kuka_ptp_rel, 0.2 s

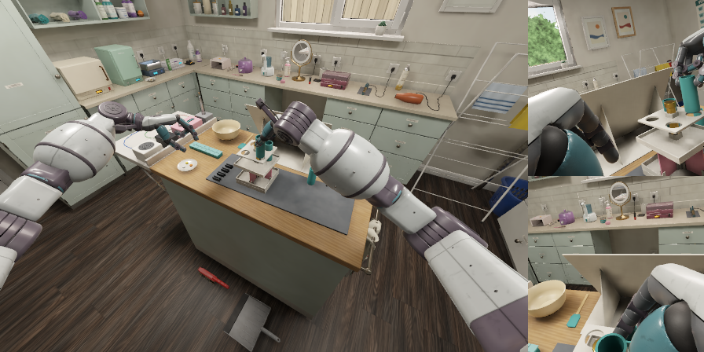R joints 62 29 -49 111 24 -81 98, 753 9 257, 30 56 -77, 89 -46 1, 16, tips 21 33 153, 23 83 155, 9 56 78. L joints 66 47 -43 65 121 -68 -48, 802 310 213, -4 -56 -83, -60 68 -43, 27, tips 21 -25 153, 23 -91 155, 8 -54 93. Torso joints 553. Base. Head 0 43. Camera 132 0 649, 73 0 -68, 0 -100 0

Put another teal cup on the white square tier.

R: PTP_REL {A1 -0.54, A2 0.10, A3 -0.23, A4 0.40, A5 -1.13, A6 0.63, A7 0.25}
R: GRIP(0.7)
